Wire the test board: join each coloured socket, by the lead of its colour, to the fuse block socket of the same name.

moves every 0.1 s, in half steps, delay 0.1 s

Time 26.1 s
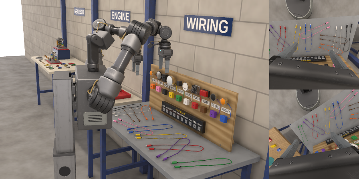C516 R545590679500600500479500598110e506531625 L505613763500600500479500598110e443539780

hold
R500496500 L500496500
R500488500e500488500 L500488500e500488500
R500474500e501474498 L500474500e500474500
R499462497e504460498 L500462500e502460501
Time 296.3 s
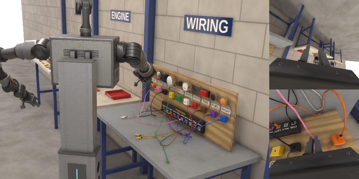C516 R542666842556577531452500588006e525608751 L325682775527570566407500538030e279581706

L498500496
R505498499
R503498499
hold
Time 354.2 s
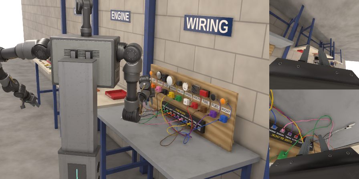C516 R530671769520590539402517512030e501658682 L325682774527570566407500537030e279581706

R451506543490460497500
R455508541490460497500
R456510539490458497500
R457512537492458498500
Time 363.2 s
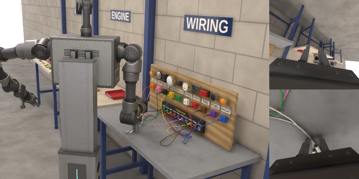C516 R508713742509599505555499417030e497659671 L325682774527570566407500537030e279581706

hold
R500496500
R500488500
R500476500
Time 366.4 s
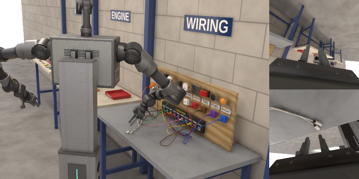C516 R496699739439579493523509403030e566629692 L325682774527571566407500537030e279581706

R496498495486482501500e492484556
R498498496491490499500
hold
hold
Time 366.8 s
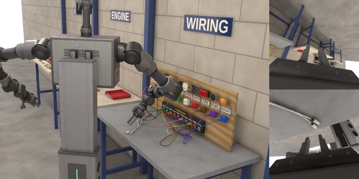C516 R495698738440577478535500406030e564626703 L325682774527571566407500537030e279581706

hold
hold
R498500499500496500500e501494510
R497502498500490500500e499490521
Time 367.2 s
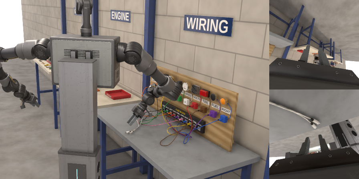C516 R495698737440577477535500406030e563626703 L325682774527570566407500537030e279581706

R498506496500480500500e493486535
R497508493502472501500e486484547
R495512492502466501500e481482556
R493514491500466500500e478484557
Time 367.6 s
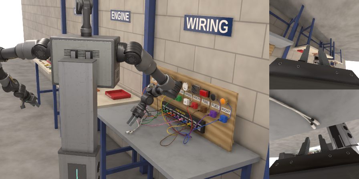C516 R494699737443577470546500411030e562624709 L325682774527570566407500537030e279581706

R494514494500474500500e481488544
R498510496500484500500e487492530
R499506497500492500500e494494515
R501502498
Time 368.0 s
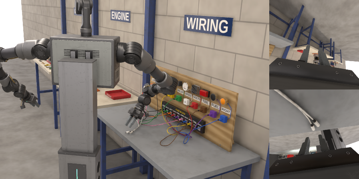C516 R493702735449576461561500421030e559621718 L325682774527571566407500537030e279581706

R501500498
hold
hold
R500506500500500500491
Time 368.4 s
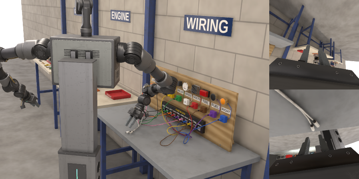C516 R493702735449577460562500422030e558621719 L325682774527570566407500537030e279581706

R500514500e496498507
R501526498e491498511
R502534501e487502511
R503538499
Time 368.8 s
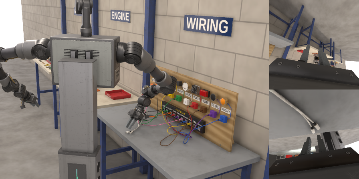C516 R493706735449576460562500422021e558621720 L325682774527570566407500537030e279581706

R502536501
R501526498
R501520498501500498500
R501520498
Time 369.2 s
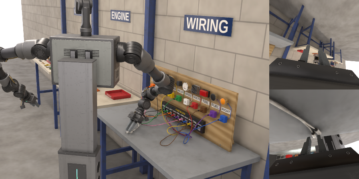C516 R493710735449576459562500422021e555622721 L325682774527570566407500537030e279581706

hold
hold
hold
hold
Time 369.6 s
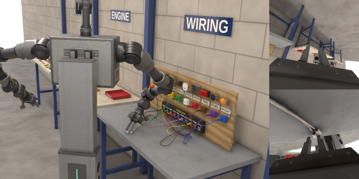C516 R493710736449576459562499422021e554622722 L325682774527570566407500537030e279581706

hold
R505520496504498498479
hold
hold
R505520496504500500500
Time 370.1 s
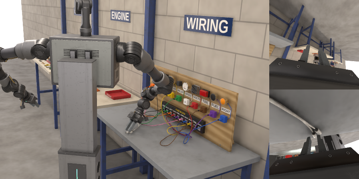C516 R493710735450576458563498422017e554622722 L325682774527570566407500537030e279581706

R507516497
hold
hold
hold
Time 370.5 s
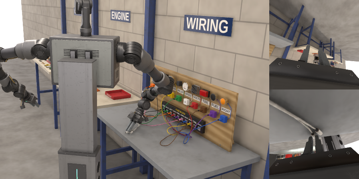C516 R493710735449576459563501422009e554623722 L325682774527570566407500537030e279581706

R505516499500500496513
hold
hold
R501506498
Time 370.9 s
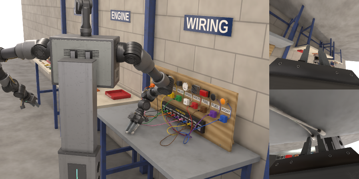C516 R493712735450576459563500422022e554623722 L325682774527570566407500538030e279581706

hold
hold
R498496499
R500492500
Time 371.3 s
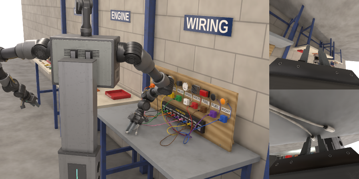C516 R493712735450577459563500422022e554623721 L325682774527570566407500537030e279581706

R502484501
R502474501
R500466500
R500462500e523476504
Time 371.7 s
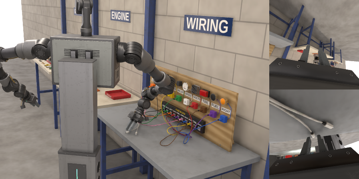C516 R494708735450577460563500422022e556622721 L325682774527571566407500538030e279581706

R500468500e521474508
R501476498e516480505
R498486499
hold
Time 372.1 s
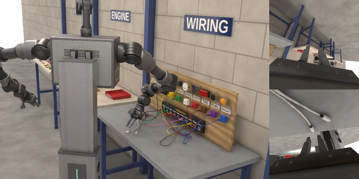C516 R493702735450577460563500422022e559618722 L325682774527571566407500537030e279581706

hold
hold
R500506500
R500514500500498500500
R499528502
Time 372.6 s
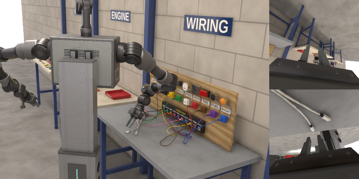C516 R493703735450577459563500422022e559618722 L325682774527570566407500537030e279581706

R497536501502496501500
R497538501
R500534500
R500526500
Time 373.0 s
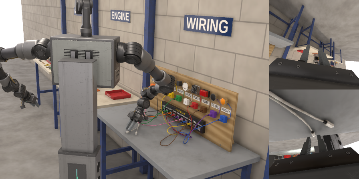C516 R493709735450576459564500424022e556620723 L325682774527571566407500537030e279581706

R500516500
R500508500
hold
hold
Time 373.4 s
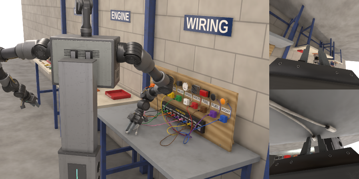C516 R493712735451577459564501423022e554622723 L325682774527570566407500537030e279581706

hold
R498500499
R498500496
R496500495
R496500495
hold
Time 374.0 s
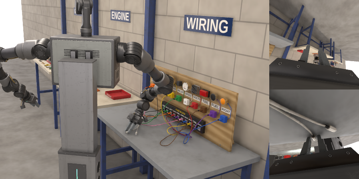C516 R492712735451577459564501423022e554622723 L325682774527570566407500537030e279581706

hold
hold
R500498500500498500478
hold
hold
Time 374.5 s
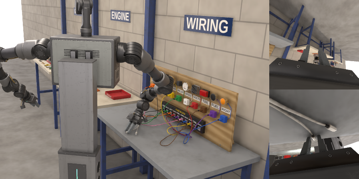C516 R492712735451577459565500424022e554622723 L325682774527570566407500537030e279581706

hold
hold
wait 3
R500492500
R500480500
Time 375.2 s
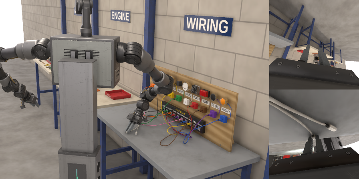C516 R492712735451577459565500424012e554622723 L325682774527570566407500537030e279581706

R504464500500504500500
R509454501498508499500
R515448502498518499500
R520450505498524499500
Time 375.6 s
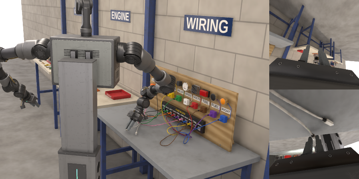C516 R493706735450577460563500422012e558619722 L325682774527570566407500538030e279581706

R531456507497534498500
R536464510496540500500
R539470509496542500500
R539472509496542500500
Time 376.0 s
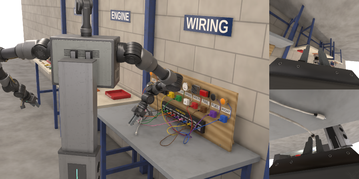C516 R498697736444577469546498411012e568615713 L325682774527570566407500538030e279581706

R538472511497544498500
R539474509494544499500
R537474508496542500500
R538474511496542500500
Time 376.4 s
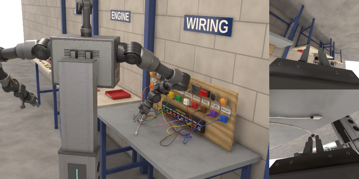C516 R505692738438577484518494402012e576610702 L325682774527570566407500538030e279581706

R538474511496544500500
R539474509496544500500
R539476509495542501500
R539476509495542501500
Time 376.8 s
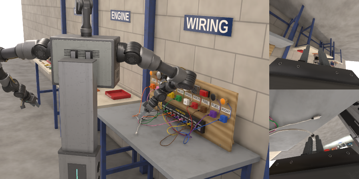C516 R513687740436577500489491401012e583605691 L325682774527570566407500538030e279581706

R538476511496542502500
R538476511497542501500
R537478508496542502500
R539478509496544502500
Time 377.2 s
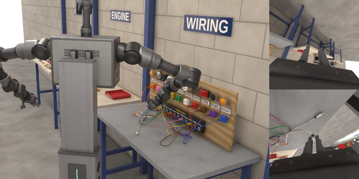C516 R520682742438577516462488409012e587599682 L325682774527570566407500538030e279581706

R539480509496542502500
R539480509496542502500
R539480509495544504500
R538480511497542505500
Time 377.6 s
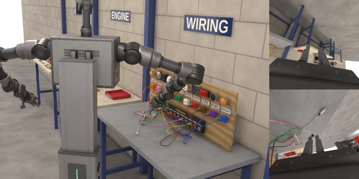C516 R528678744444577531437484424012e590592674 L325682774527570566407500538030e279581706

R538482511498542503500
R539482509498542503500
R539482509498544503500
R539482509497542505500
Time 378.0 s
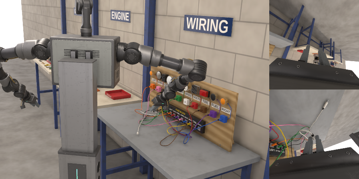C516 R536674746453576545418481446012e592585669 L325682774527570566407500537030e279581706

R539484509497542505500
R539484509500542504500
R539486509500544504500
R539486509500544504500
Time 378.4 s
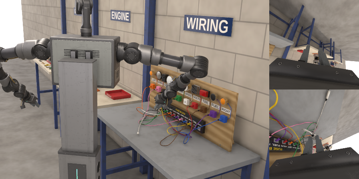C516 R543671748465575555407477472012e593580667 L325682774527570566407500537030e279581706

R539486509500542504500
R539488509500542504500
R539488509500542504500
R538488511501542505500
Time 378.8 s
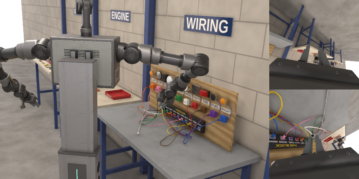C516 R551669750480575563403474500012e594576665 L325682774527570566407500537030e279581706

R539488512501544505500
R539490509502542504500
R537490508502542504500
R537492508502542504500
